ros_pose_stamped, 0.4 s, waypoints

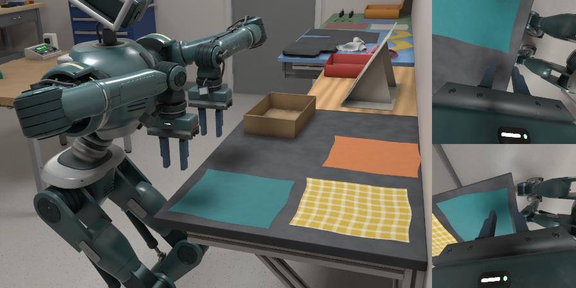R 313 -210 896, -1 0 -100, -100 -1 1, 34. L 314 15 895, 0 0 -100, -100 1 0, 34. Base. Camera 800 -1133 1358, -35 86 -37, 93 37 -4
right_pose: {position: {x: 0.3133, y: -0.2097, z: 0.8963}, orientation: {x: 0.709, y: -0.705, z: -0.001, w: 0.002}}
right_gripper: {position: 0.0343}
left_pose: {position: {x: 0.3139, y: 0.0152, z: 0.8954}, orientation: {x: -0.704, y: 0.710, z: 0.002, w: 0.001}}
left_gripper: {position: 0.0341}
base: {forward: 0.0000, left: 0.0000, turn_left: 0.000}

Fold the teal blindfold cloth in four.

right_pose: {position: {x: 0.3133, y: -0.2096, z: 0.8963}, orientation: {x: 0.709, y: -0.705, z: -0.001, w: 0.003}}
left_pose: {position: {x: 0.3139, y: 0.0153, z: 0.8954}, orientation: {x: -0.704, y: 0.710, z: 0.001, w: 0.000}}
base: {forward: -0.0002, left: -0.0085, turn_left: 0.000}
